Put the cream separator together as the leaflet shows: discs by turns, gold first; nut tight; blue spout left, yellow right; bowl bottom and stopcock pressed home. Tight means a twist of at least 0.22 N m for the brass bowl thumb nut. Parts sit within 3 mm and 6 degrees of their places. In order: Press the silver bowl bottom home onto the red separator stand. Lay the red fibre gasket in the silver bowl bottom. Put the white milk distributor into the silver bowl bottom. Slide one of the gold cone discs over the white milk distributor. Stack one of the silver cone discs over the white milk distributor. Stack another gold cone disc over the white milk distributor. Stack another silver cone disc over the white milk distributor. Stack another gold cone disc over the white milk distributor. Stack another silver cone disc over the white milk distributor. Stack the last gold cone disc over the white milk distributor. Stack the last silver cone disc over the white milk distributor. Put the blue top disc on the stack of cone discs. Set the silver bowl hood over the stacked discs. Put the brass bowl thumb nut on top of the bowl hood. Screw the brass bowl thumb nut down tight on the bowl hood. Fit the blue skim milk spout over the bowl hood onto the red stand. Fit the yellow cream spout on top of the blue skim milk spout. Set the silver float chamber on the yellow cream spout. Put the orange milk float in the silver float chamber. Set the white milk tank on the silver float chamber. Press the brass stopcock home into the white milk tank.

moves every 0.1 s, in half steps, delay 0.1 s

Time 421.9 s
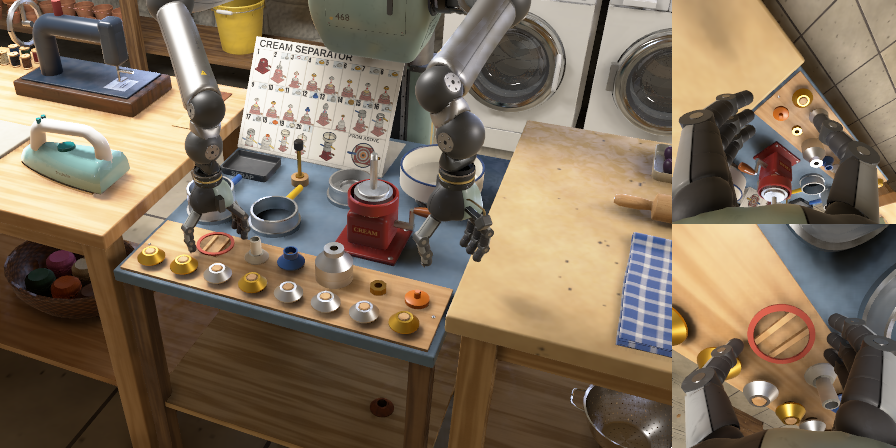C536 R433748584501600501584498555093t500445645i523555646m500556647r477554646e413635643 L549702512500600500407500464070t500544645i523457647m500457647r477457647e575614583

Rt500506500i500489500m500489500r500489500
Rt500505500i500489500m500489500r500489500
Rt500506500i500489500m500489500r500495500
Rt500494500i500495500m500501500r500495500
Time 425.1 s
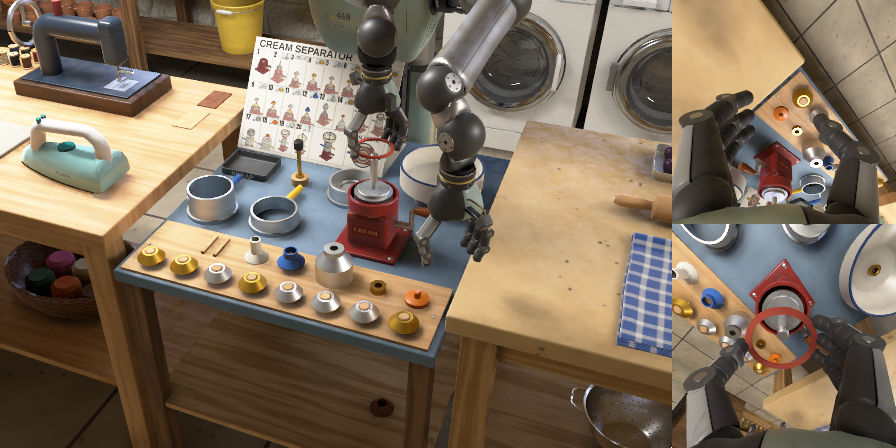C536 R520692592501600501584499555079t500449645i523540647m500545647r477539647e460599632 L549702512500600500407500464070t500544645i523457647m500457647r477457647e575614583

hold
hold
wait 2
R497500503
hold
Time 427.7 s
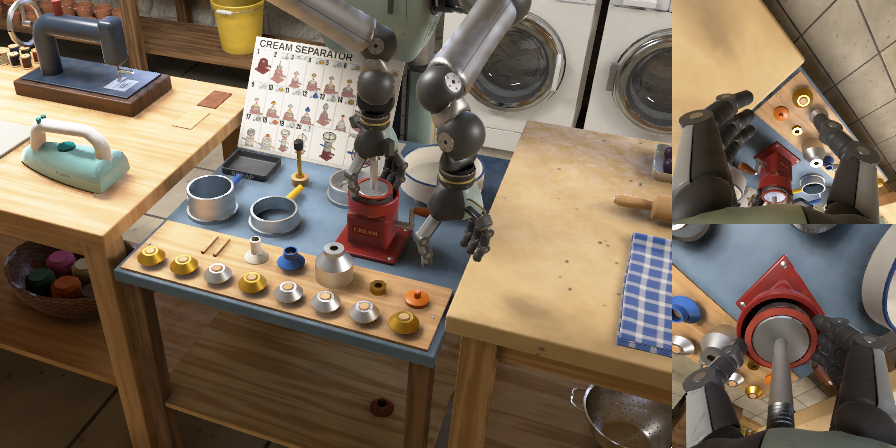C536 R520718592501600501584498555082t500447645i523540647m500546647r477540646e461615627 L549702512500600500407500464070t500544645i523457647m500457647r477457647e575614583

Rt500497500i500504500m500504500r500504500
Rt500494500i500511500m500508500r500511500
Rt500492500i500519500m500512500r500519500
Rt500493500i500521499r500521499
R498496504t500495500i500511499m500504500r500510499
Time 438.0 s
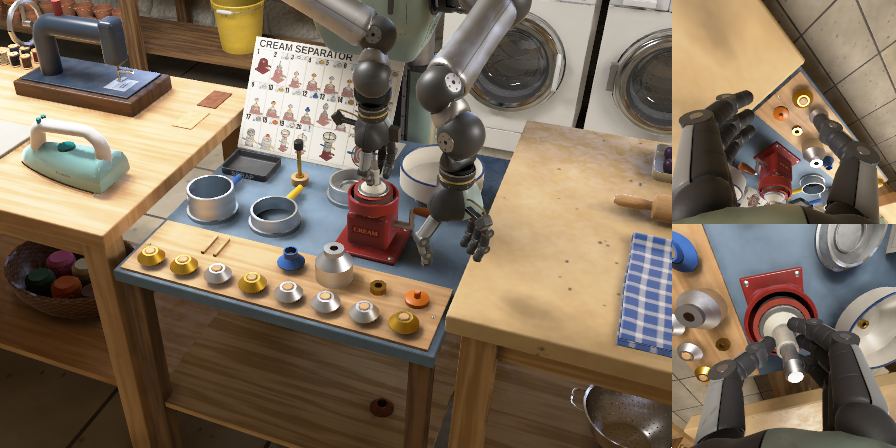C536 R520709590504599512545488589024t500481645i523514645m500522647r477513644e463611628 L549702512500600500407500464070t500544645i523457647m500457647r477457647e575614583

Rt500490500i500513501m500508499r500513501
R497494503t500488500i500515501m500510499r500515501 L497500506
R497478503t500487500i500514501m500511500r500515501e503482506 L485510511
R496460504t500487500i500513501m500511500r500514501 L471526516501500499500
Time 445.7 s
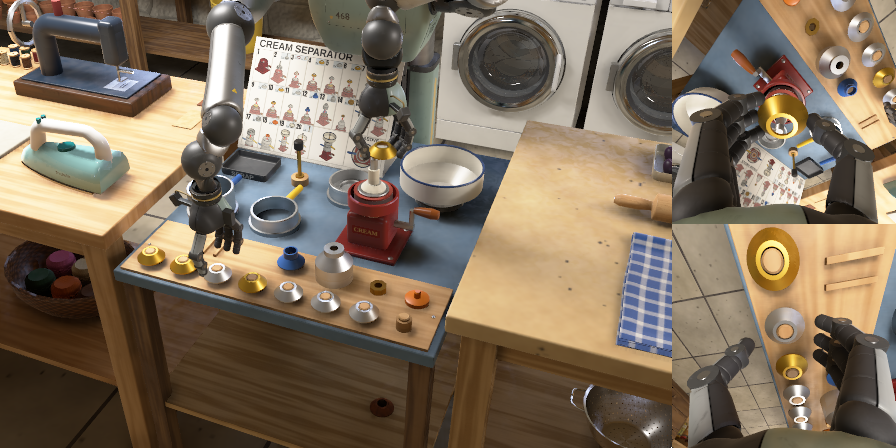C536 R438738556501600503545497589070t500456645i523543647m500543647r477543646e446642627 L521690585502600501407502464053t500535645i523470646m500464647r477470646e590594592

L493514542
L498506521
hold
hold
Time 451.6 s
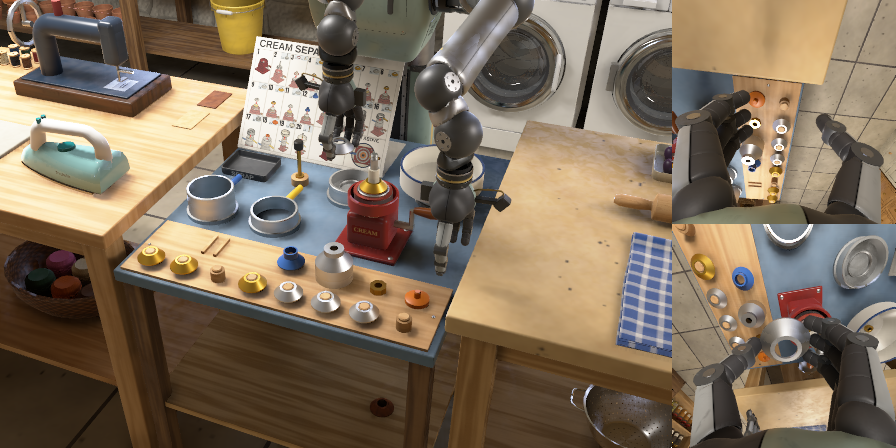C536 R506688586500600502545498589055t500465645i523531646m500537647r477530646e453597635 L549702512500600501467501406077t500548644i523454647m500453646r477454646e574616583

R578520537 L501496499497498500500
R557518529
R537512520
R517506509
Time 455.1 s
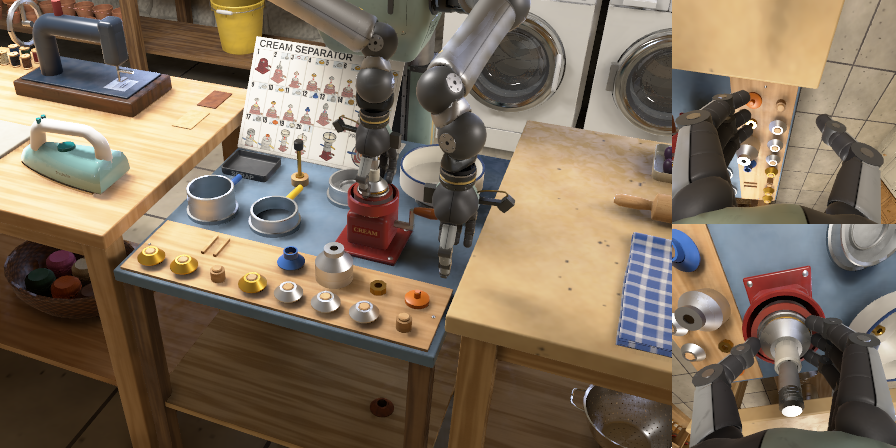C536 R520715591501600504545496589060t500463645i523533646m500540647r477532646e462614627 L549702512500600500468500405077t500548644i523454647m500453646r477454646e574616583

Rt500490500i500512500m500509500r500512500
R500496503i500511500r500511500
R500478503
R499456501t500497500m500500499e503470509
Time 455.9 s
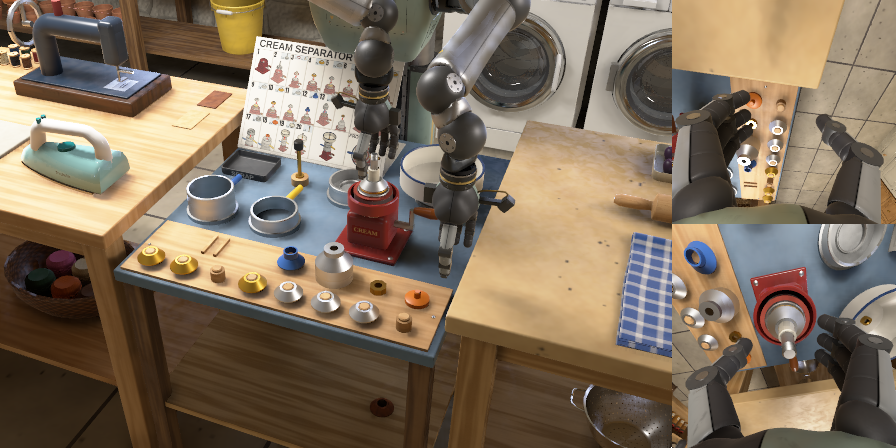C536 R517697590501600504550496587076t500453645i523546646m500546646r477545646e460603631 L549702512500600500468500405077t500548644i523454647m500453646r477454646e574615583

R447448467499532501500e489462518
R443474465500536500500e486486508
R442498467500536500500
R440510465499536501500
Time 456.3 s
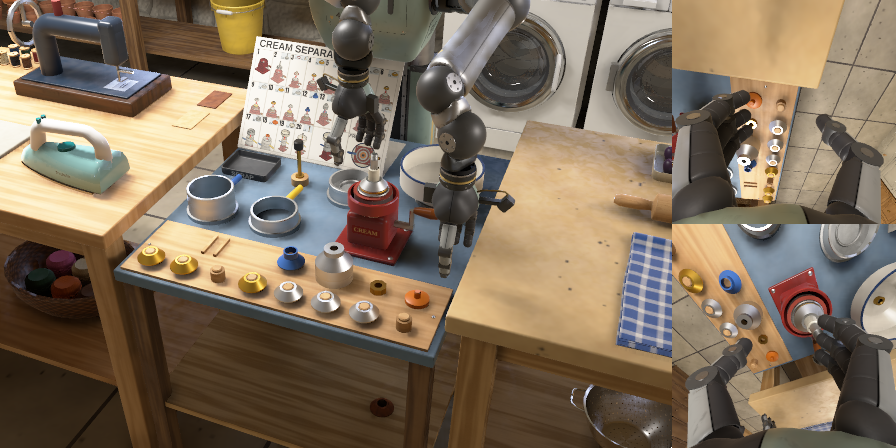C536 R506690582502600503570497571076t500453645i523546646m500546647r477545646e455599633 L549702512500600500468500405077t500548644i523454647m500453646r477454646e574616583

R443518465499536501500
R445526467499536501500
R443534468499534501500
R442542467499536501500
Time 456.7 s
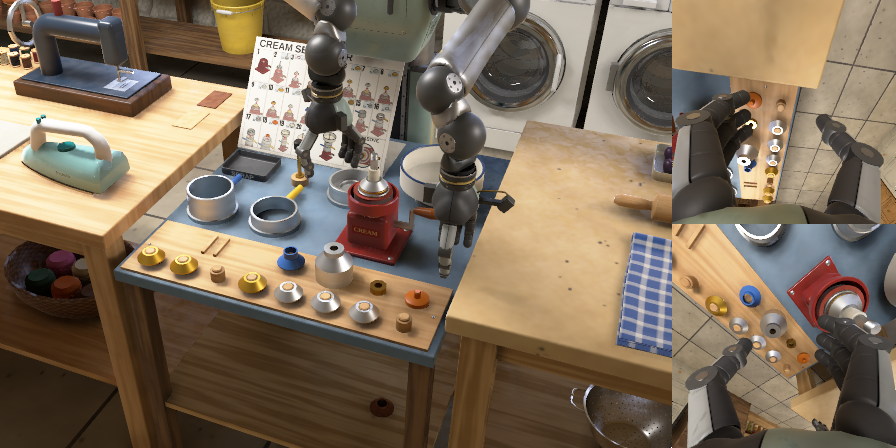C536 R493696573502600502587498549076t500453645i523546646m500546647r477545646e450605632 L549702512500600500468500405077t500548644i523454647m500453646r477454646e574616583

R442550467499536501500
R443558465499534501500
R443562465499534501500
R445564467497536500500
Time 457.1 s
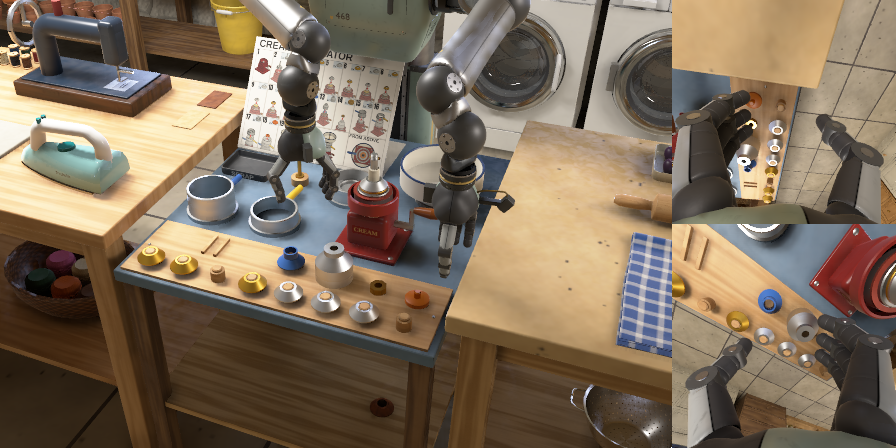C536 R481708565501600502597498524076t500453645i523546646m500546647r477545646e448615629 L549702512500600500468500405077t500548644i523454647m500453646r477454646e574616583

R442568467497536500500
R442568467497536500500
R443566468499536501500
R446566468500536500500
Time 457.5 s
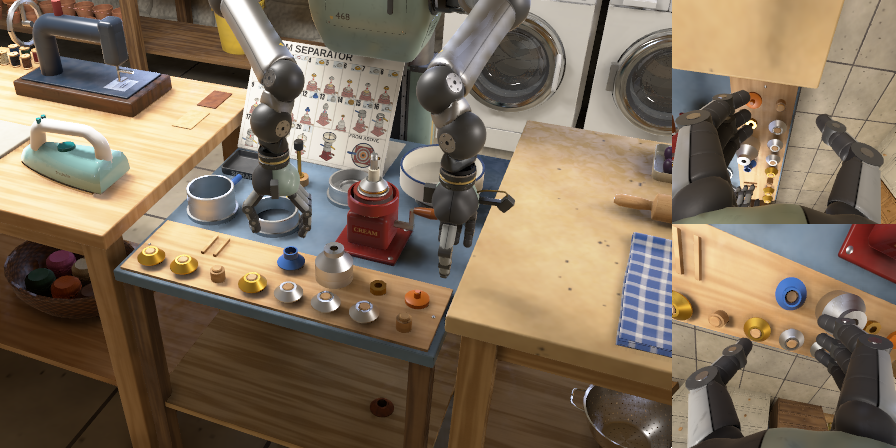C536 R468724557502600501600498497076t500453645i523546646m500546647r477545646e449628626 L549702512500600500468500405077t500548644i523454647m500453646r477454646e575615583

R446564468500534500500
R450558473497530500500e560582494
R464542479496522501500e551566499
R475526488497516500500
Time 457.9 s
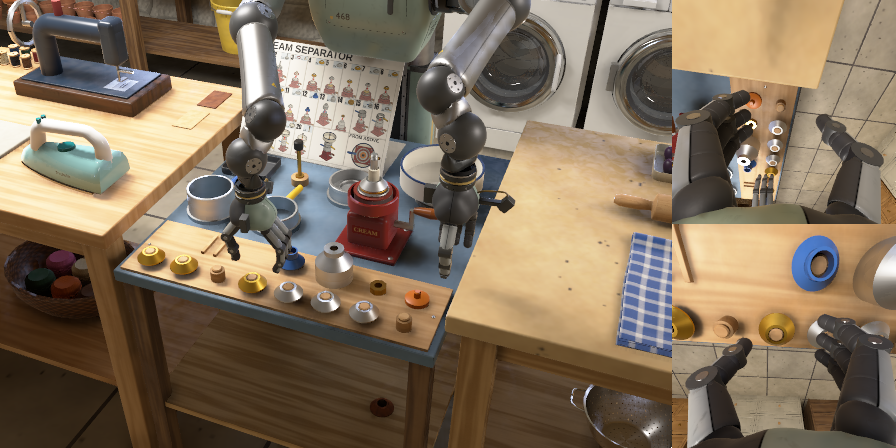C536 R458737550502600500597498474076t500453645i523546646m500546647r477545646e460644624 L549702511500600500468500405077t500548644i523454647m500453646r477454646e575615583

R489508497
R496500504499502501500
hold
hold
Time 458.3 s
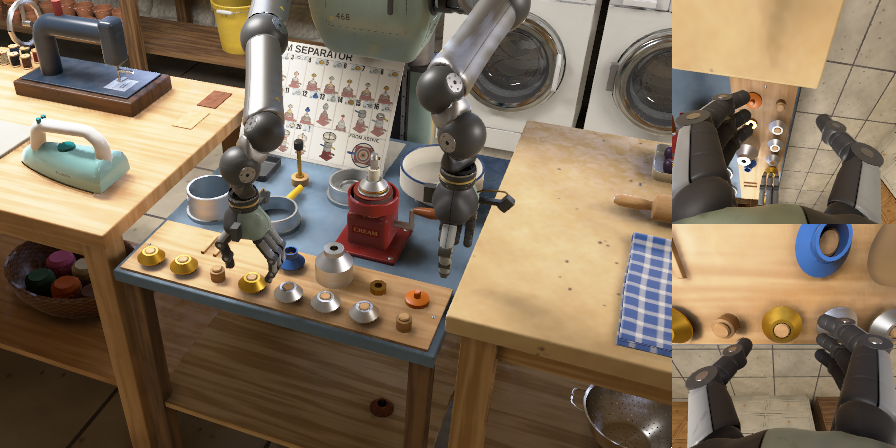C536 R457738548502600500596498471076t500453645i523546646m500546647r477545646e463647625 L549702512500600500468500405077t500548644i523454647m500453646r477454646e575615583

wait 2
R498522510i500499500r500499500e496510501
R497546511t500504500i500497500m500498500r500497500e496524504
R497548511t500501500i500498500m500499500r500498500e504534504
R501532510t500502500m500499500e507528504
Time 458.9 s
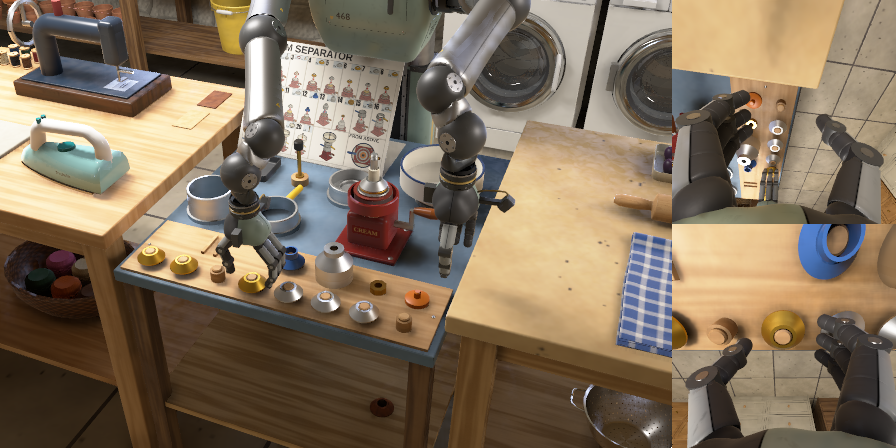C536 R456745549502600500596498471074t500454645i523544646m500545647r477544646e462651625 L549702512500600500468500405077t500548644i523454647m500453646r477454646e574616583

R503514509t500505500i500497500m500497500r500497500
Rt500501500i500499500m500499500r500499500
Rm500499500
hold
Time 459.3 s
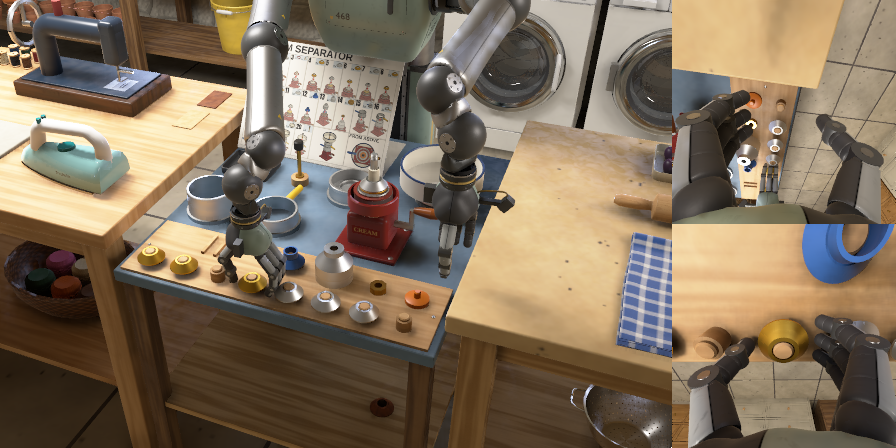C536 R457748549502600500596498471070t500456645i523543646m500544647r477542646e463652625 L549702512500600500468500405077t500548644i523454647m500453646r477454646e575615583

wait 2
R496496507
hold
R497496508e504510502
hold
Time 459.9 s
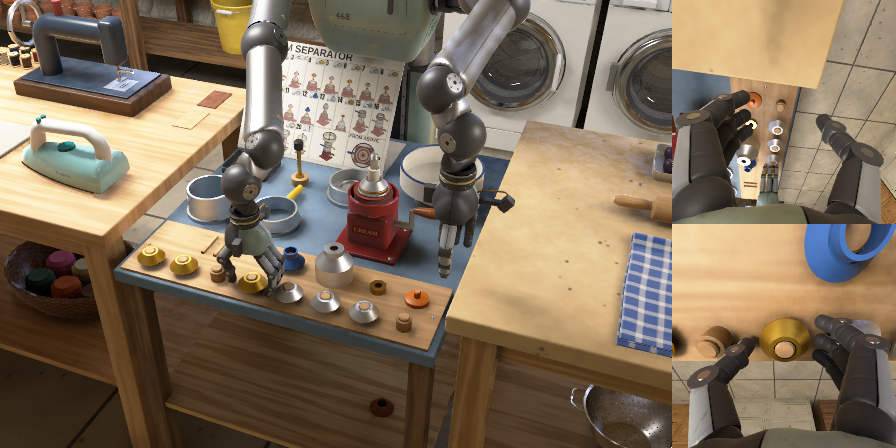C536 R456748549502600500596498471070t500456645i523543646m500544647r477542646e463653625 L549702512500600500468500405077t500548644i523454647m500453646r477454646e575616583

hold
hold
R501498507500498500500t500504500i500496500m500496500r500496500
R504498507t500507500i500493500m500493500r500493500
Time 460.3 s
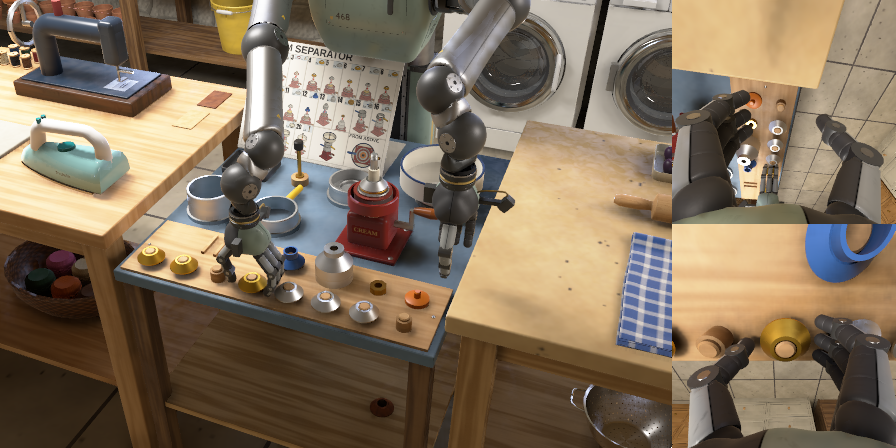C536 R456748549502600500596498472069t500456645i523542646m500543647r477542646e463653625 L549702512500600500468500405077t500548644i523454647m500453646r477454646e574616583

R501498507499500499500t500510500i500490500m500490500r500490500
Rt500510500i500495500m500490500r500495500
R498498507500502500500t500505500i500495500m500495500r500495500
Rt500501500i500500501m500499500r500500501
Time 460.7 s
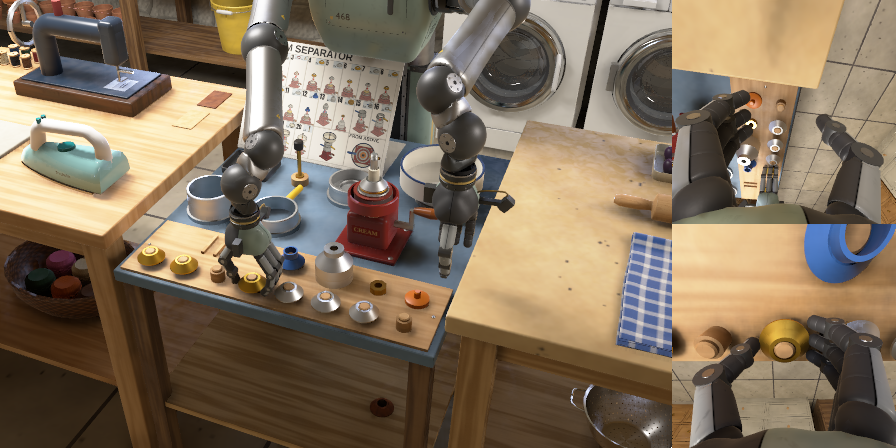C536 R456748549502600500596498471056t500463645i523534646m500536647r477534646e463653625 L549702512500600500468500405077t500548644i523454647m500453646r477454646e574616583

Rt500503499i500499500m500497499r500499500
Rt500507499i500498500m500495499r500498500
Rt500509498i500496499m500494499r500496499
R498494507
R500478506t500509498i500497499m500492499r500496499e492482497
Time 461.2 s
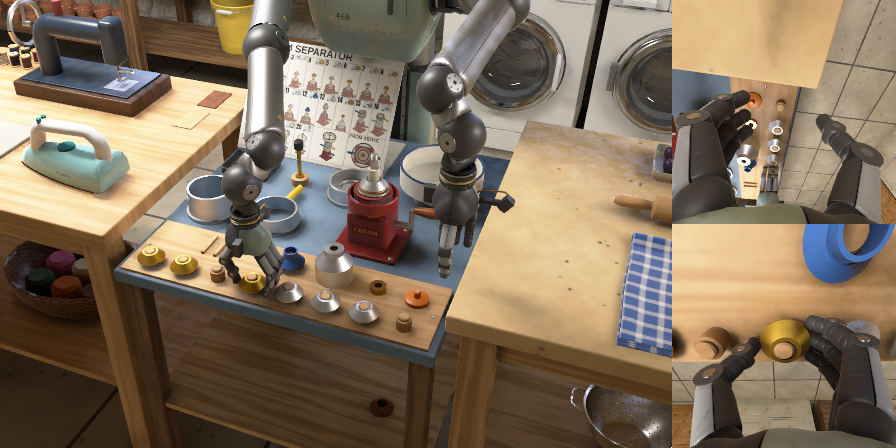C536 R457748549502600500596498471055t500465645i523531646m500537647r477532646e463653625 L549702512500600500468500405077t500548644i523454647m500453646r477454646e574616583

R501460507t500509499i500498500m500491499e486466494
R508442514r500497500e473448495
R522428523
R537420534
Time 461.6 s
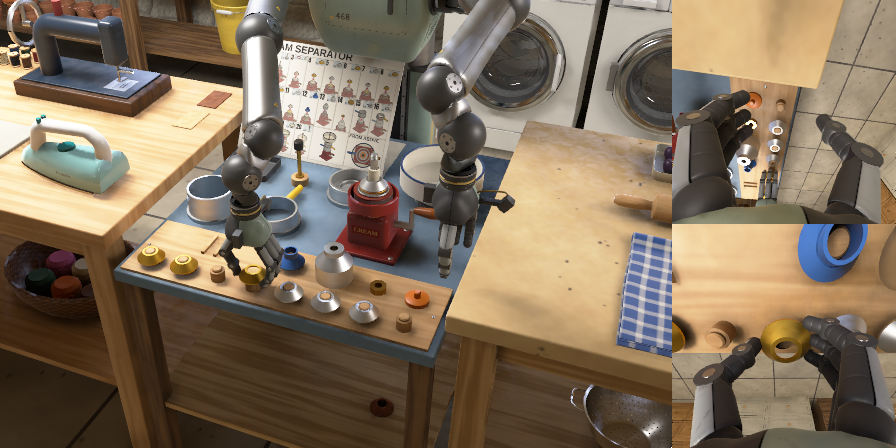C536 R458739550502600499596498471054t500465645i523529646m500537647r477531646e455641625 L549702511500600500468500405077t500548644i523454647m500453646r477454646e575616583

R549416541
R555418544
R556420543e487436509
R555422542e495440510
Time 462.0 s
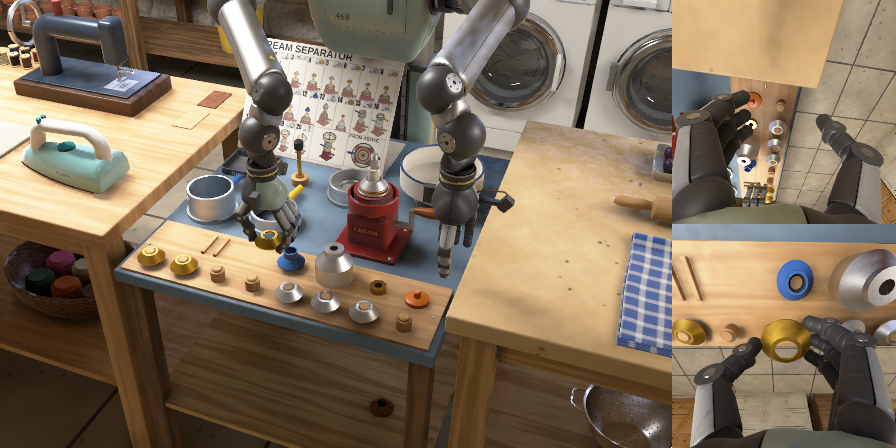C536 R469721558502600499596498471054t500465645i523529646m500537647r477531646e446624628 L549702512500600500468500405077t500548644i523454647m500453646r477454646e574616583

R555418542e500442511
R554420540e507442513
R554422540e515440513
R558426542e519446512
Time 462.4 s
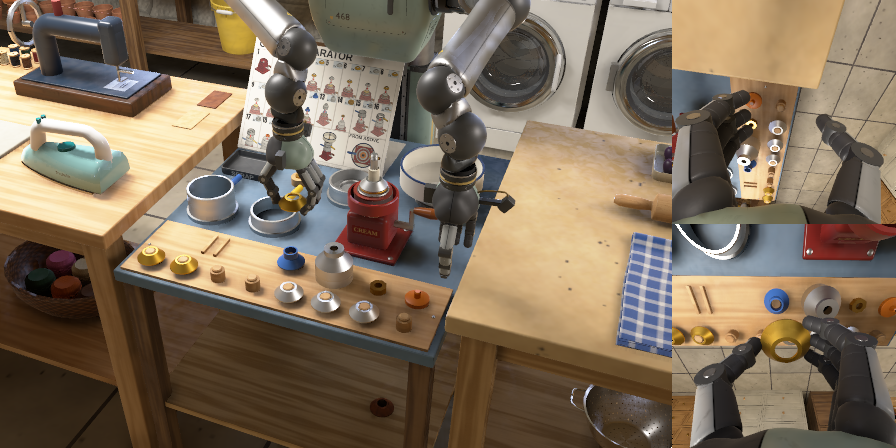C536 R481704566502600499596498471054t500465645i523529646m500537647r477531646e445610631 L549702512500600500468500405077t500548644i523454647m500453646r477454646e574616583

R565430546e522444515
R572444551e525454512
R577458554e528466510
R583474557e532470508
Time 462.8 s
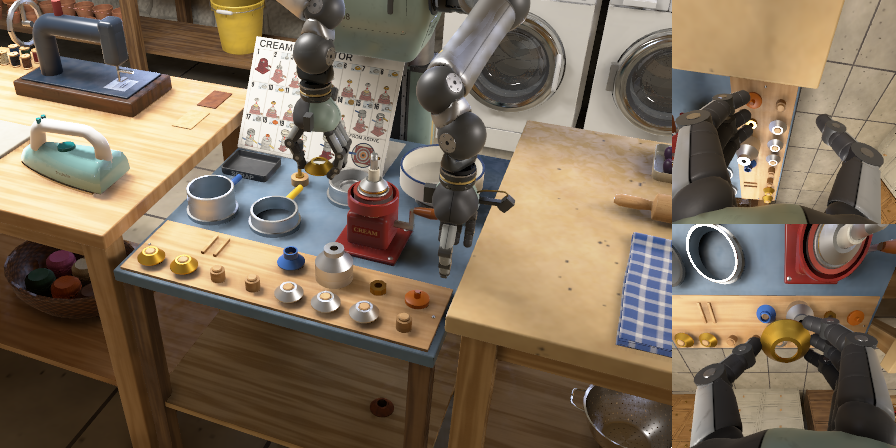C536 R496691576502600499596498471054t500465645i523529646m500537647r477531646e450599634 L549702512500600500468500405077t500548644i523454647m500453646r477454646e574616583

R581490558e534480504
R577506557e531498495
R570516549e529512490
R552518536e523514490
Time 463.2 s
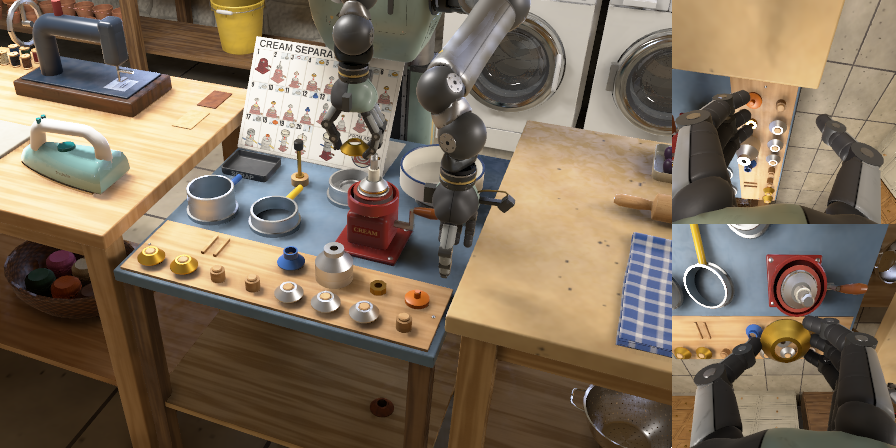C536 R513690588501600500596499471054t500465645i523529646m500537647r477531646e457597634 L549702512500600500468500405077t500548644i523454647m500453646r477454646e574616583

R532514525e516512494
R514506515e506506497
hold
R500498503
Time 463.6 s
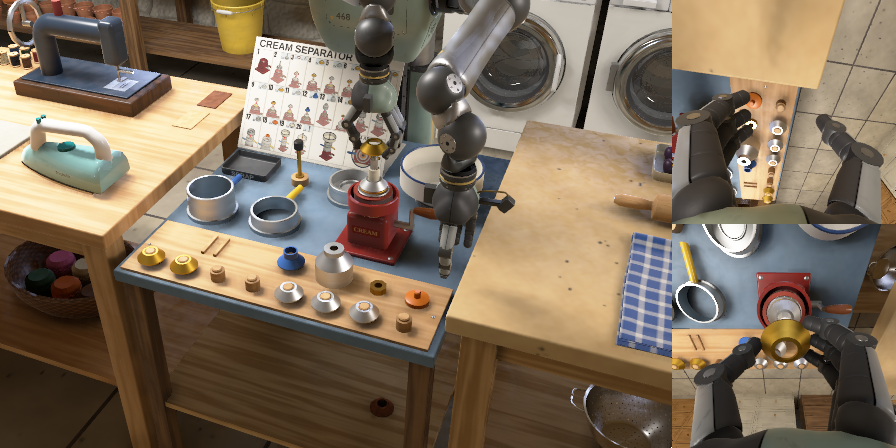C536 R520692592501600500596498471054t500465645i523529646m500537647r477531646e459598633 L549702512500600500468500405077t500548644i523454647m500453646r477454646e574616583

hold
R500500503
R499514501500500497500
R497532503
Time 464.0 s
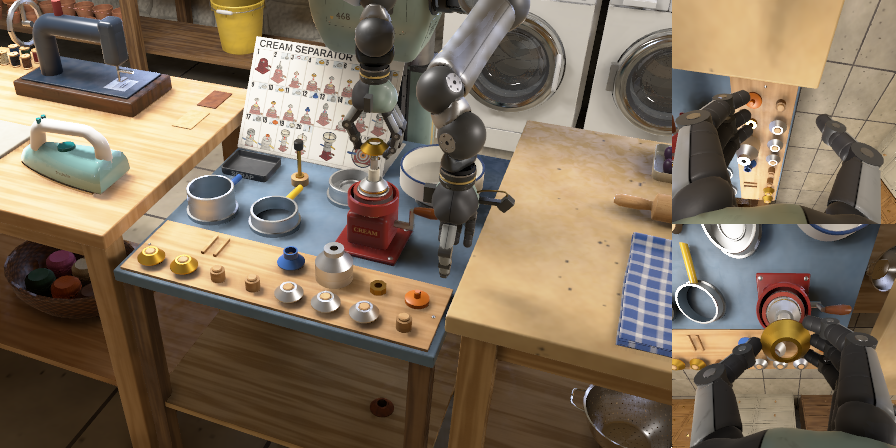C536 R520693592502600500596498471054t500465645i523529646m500537647r477531646e459599633 L549702512500600500468500405077t500548644i523454647m500453646r477454646e574616583

R497550503
R499562501
R500566503
R498560504
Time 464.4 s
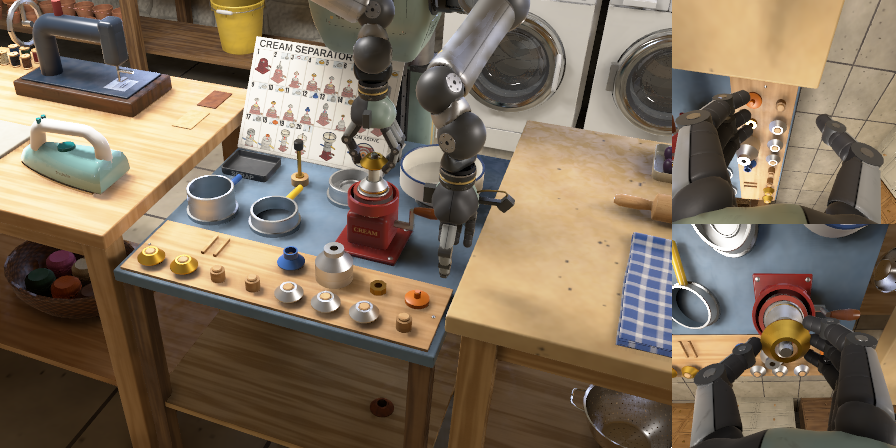C536 R520705591503600500596497471054t500465645i523529646m500537647r477531646e459607629 L549702512500600500468500405077t500548644i523454647m500453646r477454646e574616583

R498546504
R499528501
R499512501
hold
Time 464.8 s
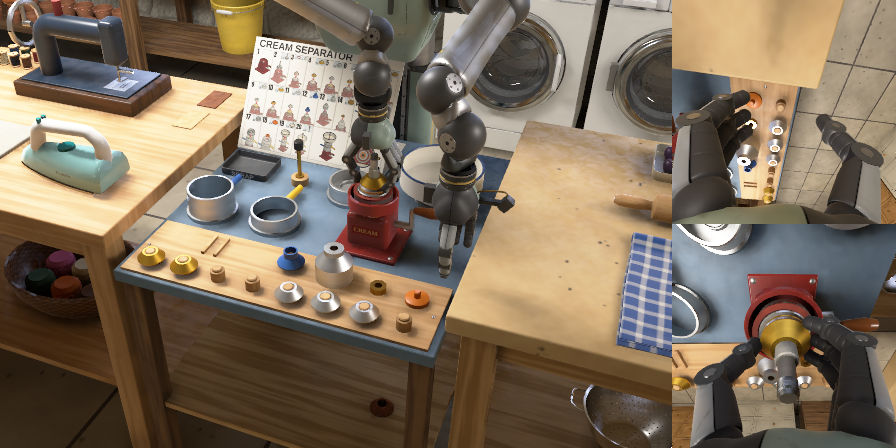C536 R520714592503600500596497471054t500465645i523530646m500537647r477531646e459612628 L549702512500600500468500405077t500548644i523454647m500453646r477454646e574616583

R498498504
hold
hold
Rt500507499i500498500 Lm500501500r500501500
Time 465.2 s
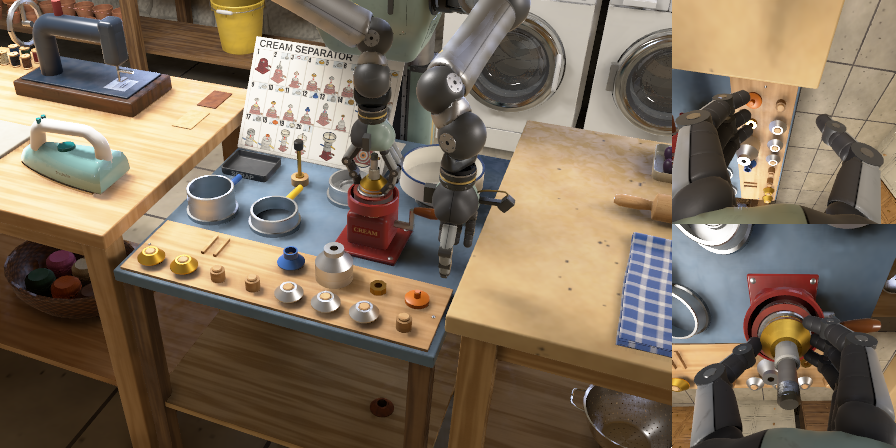C536 R520714592503600500596497471054t500465645i523530646m500537647r477531646e459612628 L549702512500600500468500405077t500548644i523454647m500453646r477454646e574616583

R499500501t500504500i500499500m500496500r500499500 Lt500497500i500503500m500504500r500503500
Rt500499500i500501500m500501500r500501500e508496500 Li500502500m500502500r500502500
R500500503 Lt500499500i500501500
Rm500501500r500501500 Lt500499500i500501500m500501500r500501500
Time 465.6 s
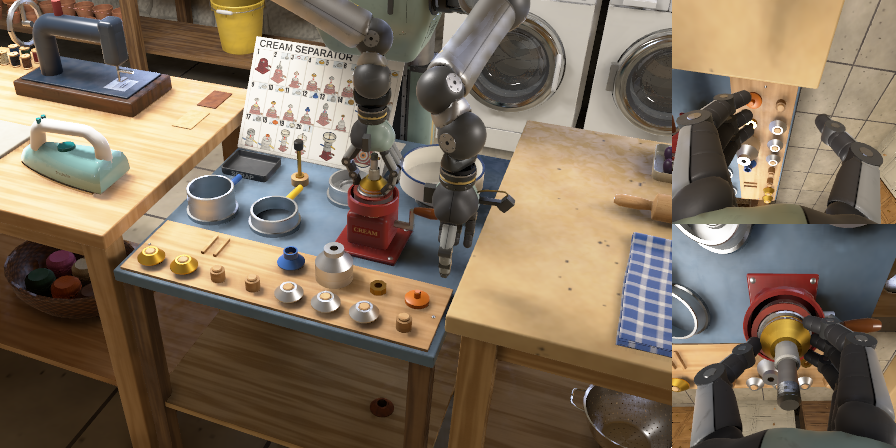C536 R519714591503600500596497471056t500464645i523530646m500538647r477532646e459611628 L549702512500600500468500405072t500546644i523456647m500456646r477456646e574616583

Rt500499500i500502500m500501500r500501500
Rt500498500i500502500m500502500r500502500
Rt500494500i500506500m500505500r500506500 Li500501500
Rt500492500i500511500m500508500r500510500
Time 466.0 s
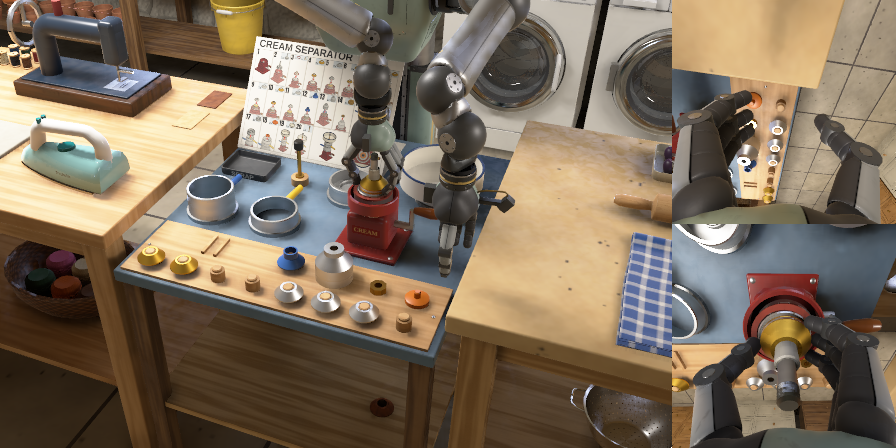C536 R520714592503600500596497471059t500463645i523532646m500540647r477533646e459611628 L549702512500600500468500405072t500546644i523456647m500456646r477457646e574616583

Rt500490500i500513500m500509500r500512500
R500496503m500506500
R500478503m500502500
R497456503m500499500 L497500506
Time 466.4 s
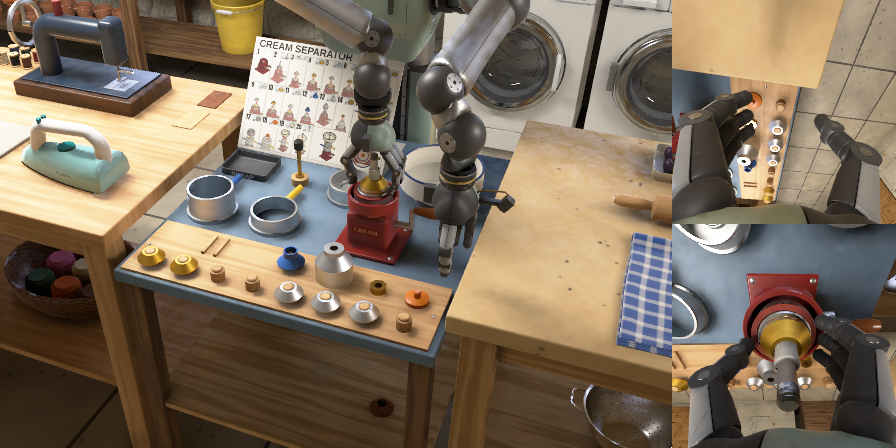C536 R520714592503600500596497471077t500454645i523544646m500548647r477545647e459610628 L549702512500600500468500405072t500546644i523457647m500456646r477457646e574616583

R494428503m500498500 L485510511
R489408500500496500500 L471526516
R469408493500490500500 L454544524501500499500
R444420487500484500500 L437558529
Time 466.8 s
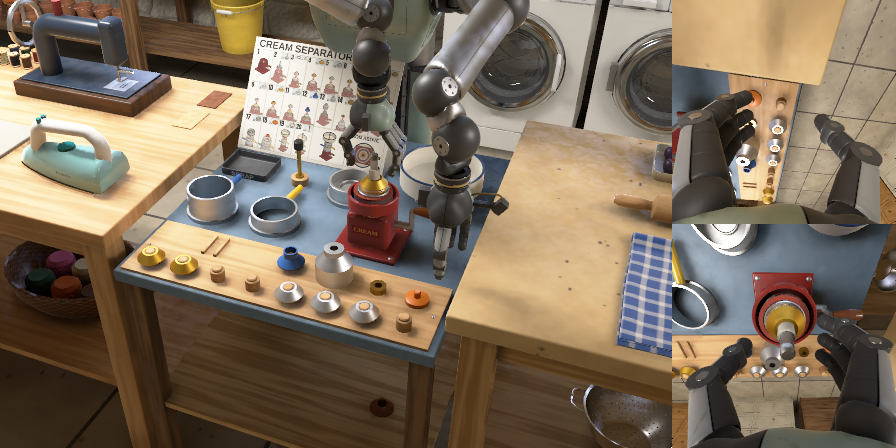C536 R518698591503600500596497473077t500453645i523545646m500547647r477546646e456600633 L545706513500600500468500405072t500546644i523457647m500456646r477457646e572618582

R419454480500478500500e459464524 L428566531
R402492477501472501500e455482520 L425568531500500500500
R399518476501470501500e454500512 L424570533
R402532477500470500500e456510508 L428566531e443560504
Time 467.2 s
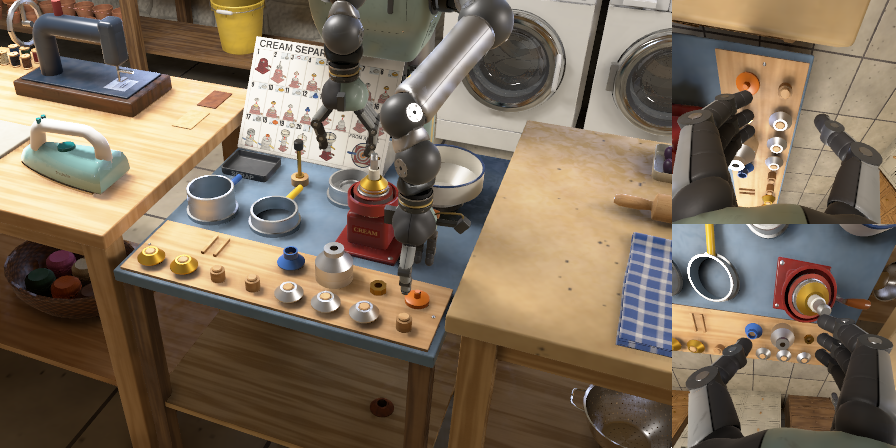C536 R500690586503600501600497491077t500452645i523545646m500547647r477546646e446595637 L529721520501600501468501405072t500545644i523457647m500456646r477457646e564627582

R400540478499470501500 L431564531500500500500
R403542478499472501500 L440558529
R403546478499472501500 L452546525
R406550478500472500500 L467528517500500500500
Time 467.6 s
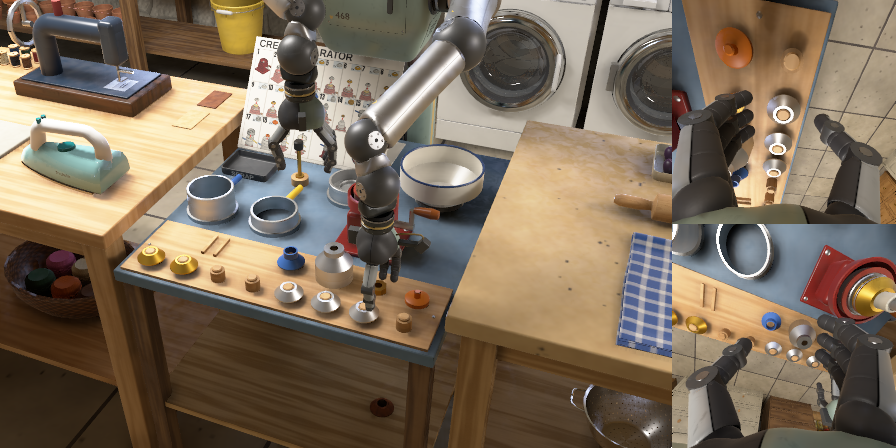C536 R481698581502600501599498511077t500452645i523545646m500547647r477546646e438598639 L516734525501600502468502405072t500545644i523457647m500456646r477457646e556636583

R410552480500474500500 L484512509
R412554478499474501500e469548493
R413556480499474501500e463564493
R412558481499474501500e468568492
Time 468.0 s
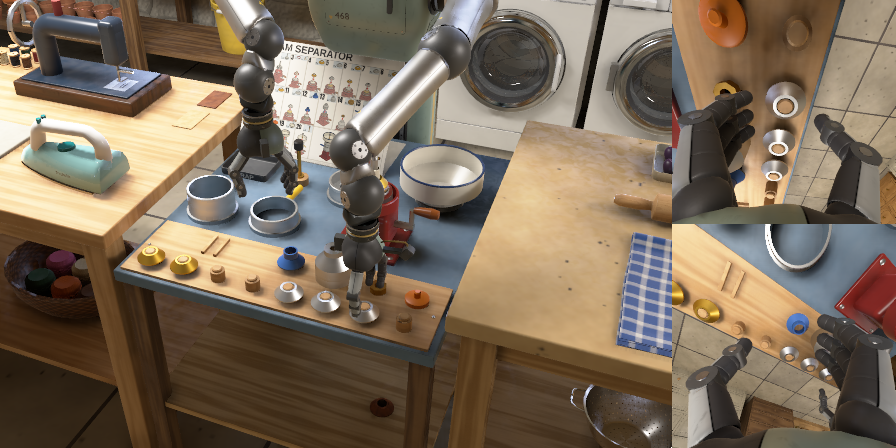C536 R459711575502600501594498533077t500452645i523545646m500547647r477546646e429609638 L511738527501600502468502405071t500545644i523457647m500456646r477457646e551639584

R412556478499474501500e475566493
R413554480500474500500e483568491
R410558480500472500500e492572488
R416556480499472501500e498572489
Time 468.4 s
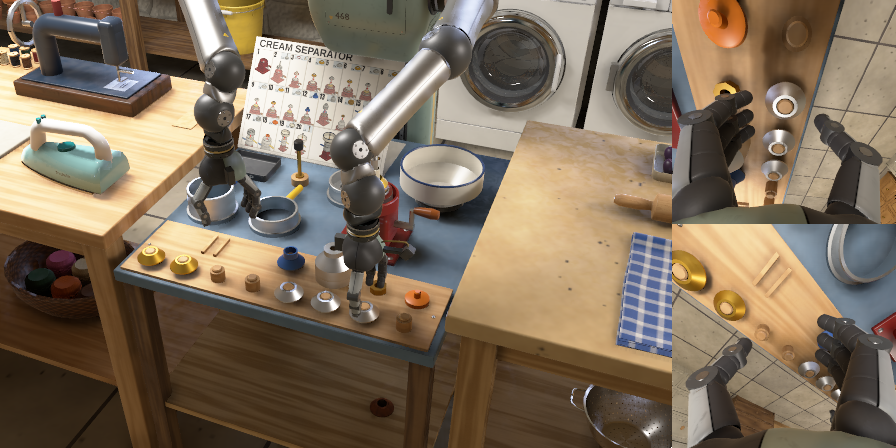C536 R439724570502600502586497551077t500452645i523545646m500547647r477546646e424623637 L511738526501600502468502405071t500545644i523457647m500456646r477457646e551639584

R420552482499476501500e512572486
R427548483499478501500e520570484
R444536487499482501500e528558483
R463522493499488501500e525542485
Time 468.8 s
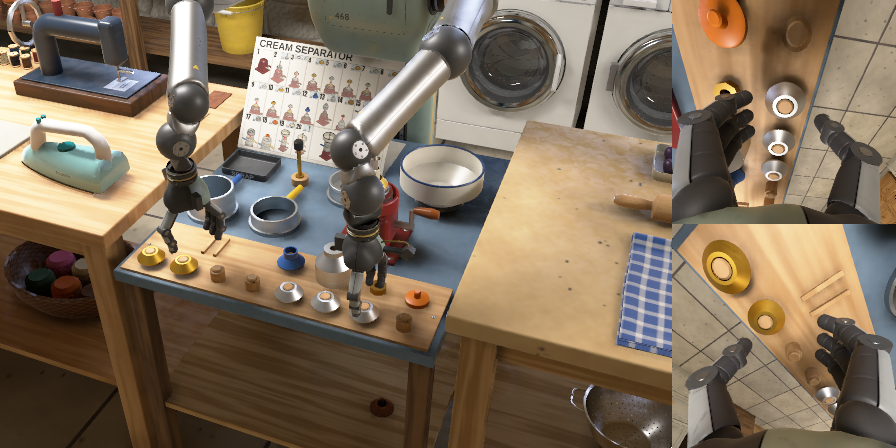C536 R422736565502600502576497565077t500452645i523545646m500547647r477546646e426636634 L511738526501600502468502405071t500545644i523457647m500456646r477457646e551639584

R485508498499494501500
hold
hold
hold
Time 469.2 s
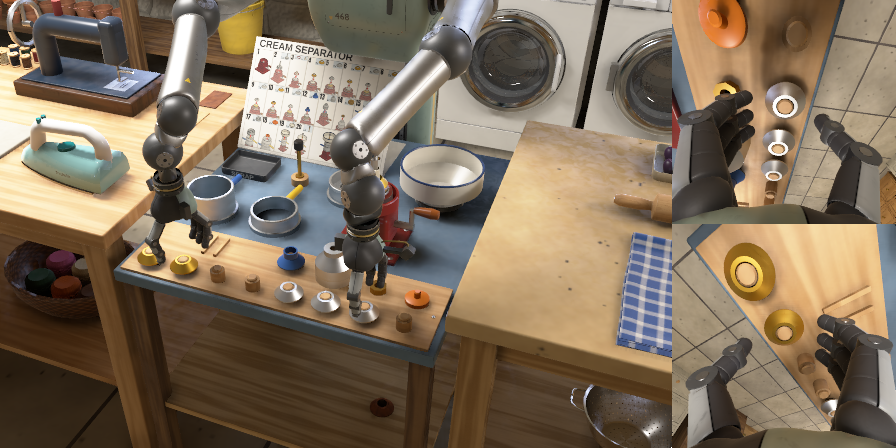C536 R418738564502600501573498568077t500452645i523545646m500547647r477546646e427638634 L511738526501600502468502405071t500545644i523457647m500456646r477457646e551639584

hold
hold
L504498504
R504500504
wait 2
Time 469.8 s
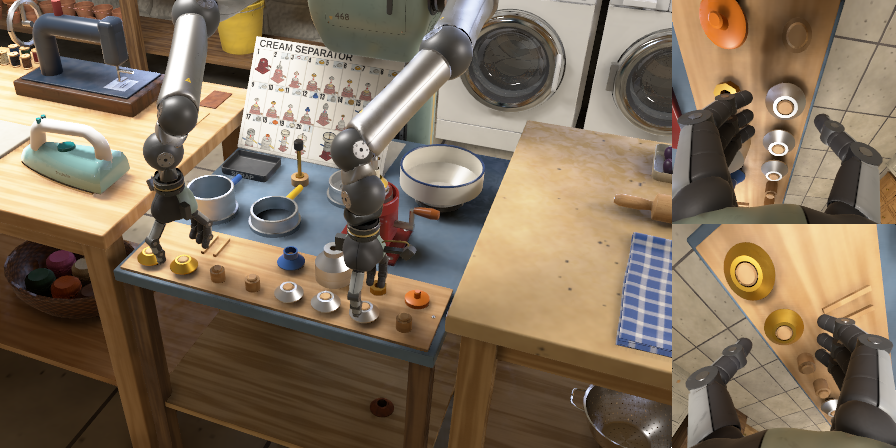C536 R418738564502600501573498568077t500452645i523545646m500547647r477546646e427639634 L512738526501600502468502405071t500545644i523457647m500456646r477457646e552639584

hold
L503524503
L504546502
L504548502
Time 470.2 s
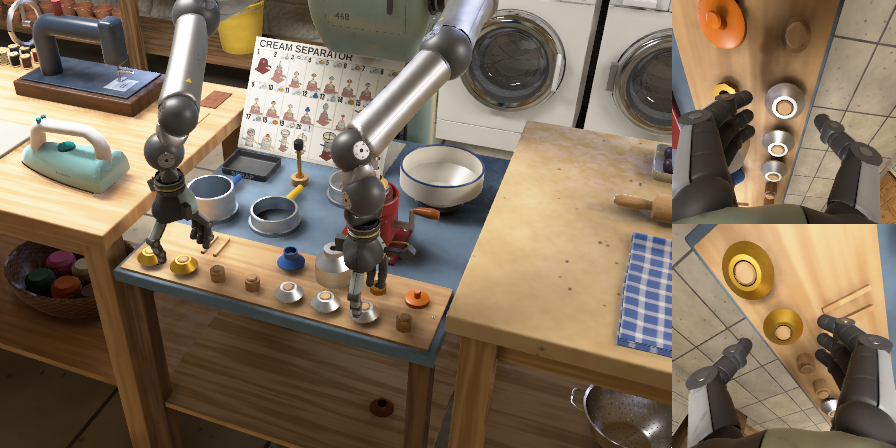C536 R419738564502600501573498568077t500452645i523545646m500547647r477546646e427639634 L512742526501600502468502405071t500545644i523457647m500456646r477457646e549643585

L501532501
L503518506
L503504506
hold
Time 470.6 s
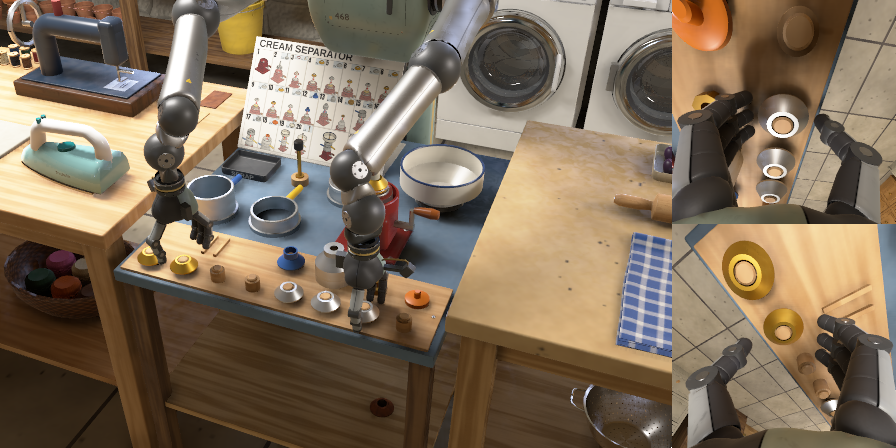C536 R419738564502600501573498568077t500452645i523545646m500547647r477546646e427638634 L512748526501600502468502405071t500545644i523457647m500456646r477457646e547648586

hold
Lt500498500i500502500m500502500r500502500
L503496506500498500500t500494500i500505500m500506500r500506500
Lt500491500i500508500m500509500r500509500
L503496506500500500500t500489500i500510500m500510500r500511500
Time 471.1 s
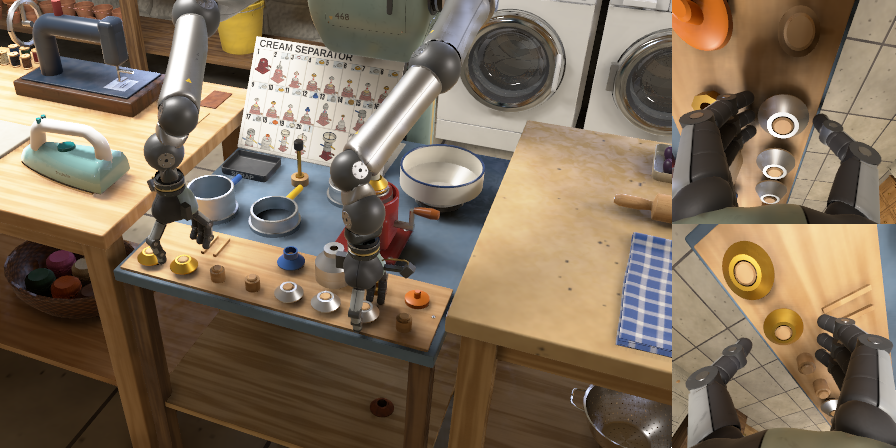C536 R419738564502600501573498568077t500452645i523545646m500547647r477546646e427639634 L512748526501600502469502405062t500541644i523461647m500461646r477462646e547647586

L503498506500502500500t500498500i500501500m500501500r500501500
Lt500496500i500501500m500502500r500501500
L504498504t500493499i500502499m500504499r500501499
Lt500492499m500505500r500503500
Lt500492499i500504500m500508500r500504500
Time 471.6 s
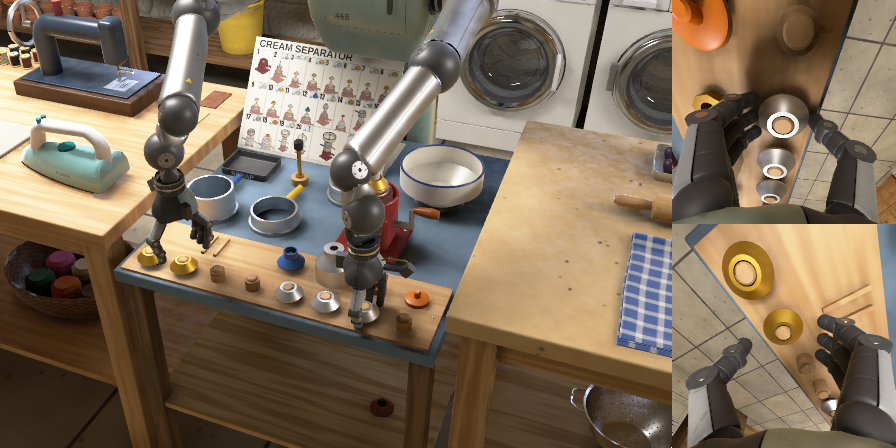C536 R419738564502600501573498568077t500452645i523545646m500547647r477546646e427639634 L512748526501600502468502405056t500536644i523466646m500463646r477466646e547648586

L503494506i500504500m500509499r500504500
L503478506t500493499m500510499
L504460507t500492499i500503500m500511499r500503500
L505438520
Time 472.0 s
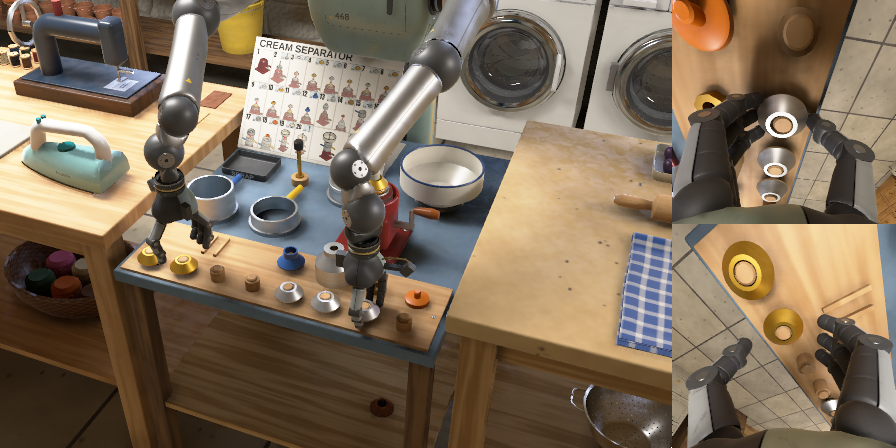C536 R418738564502600501573498568077t500452645i523545646m500547647r477546646e427639634 L512745526501600502468502405055t500535644i523469646m500463647r477470646e549644585

L507424534
L507416548
L506412560
L508412564
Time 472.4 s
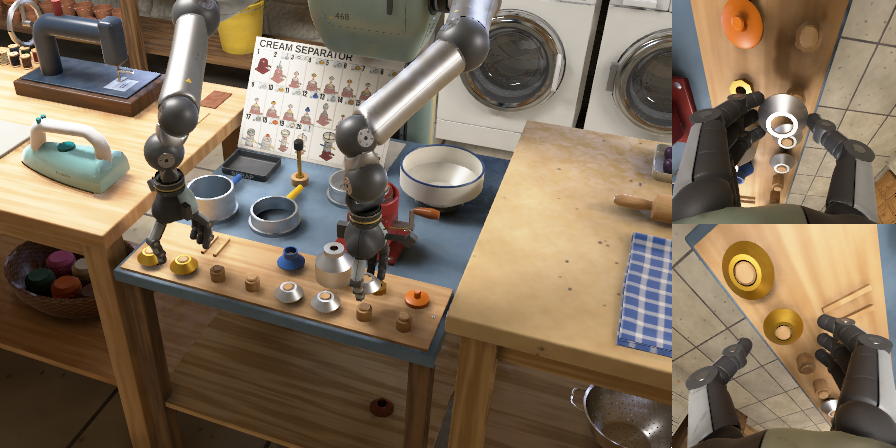C536 R419738564502600501573498568077t500452645i523545646m500547647r477546646e427639634 L513729533501600501468502405054t500535645i523469646m500463647r477471646e565629581

L506412565e548432505
L508414564e536430510
L508412564e531430515
L506414565e528428521
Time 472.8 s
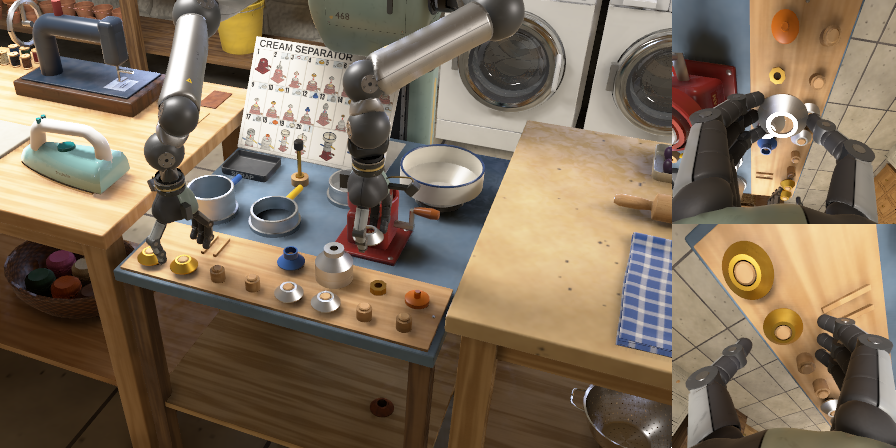C536 R419738564502600501573498568077t500452645i523545646m500547647r477546646e428639634 L514710547501600501468501405054t500535645i523469646m500463647r477471646e576613583

L506418568e525430524
L507426578e526436525
L508438585e529448525
L509456595e527452526
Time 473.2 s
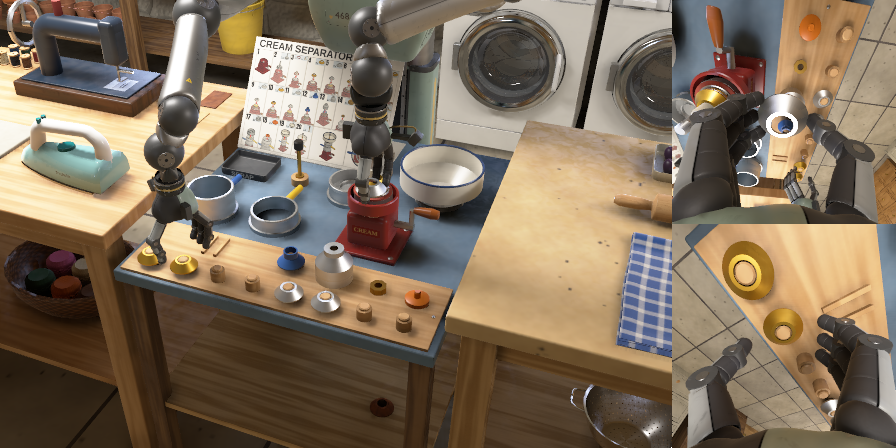C536 R419738564502600501573498568077t500452645i523545646m500547647r477546646e428639634 L516693563501600501468502405054t500535645i523469646m500463647r477471646e583599589

L510474602e525464521
L509496598e521486508
L508512588501500501500e514502501
L506518565
